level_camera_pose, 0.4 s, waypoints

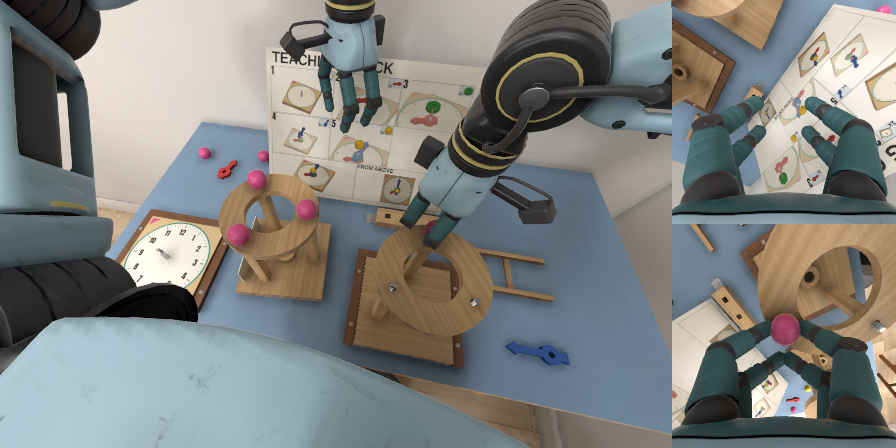R 130 316 198, -6 100 5, -64 0 -77, 21, tips 18 -17 131, 19 20 131, -19 5 126, -19 -5 126. L 18 267 386, 1 100 0, -42 0 91, 42, tips 19 29 131, 19 -29 131, -19 -29 131, -19 29 131. Head 21 58. Camera 518, 0 85 53, 100 0 0
R532579300494600505436500423021t500500500i500500500m500500500r500500500 L505567346501600500458500591042t500500500i500500500m500500500r500500500 E500500

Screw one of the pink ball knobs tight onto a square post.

R536579301501600508400501505007t500507498i500488496m500494497r500506497 L504567346
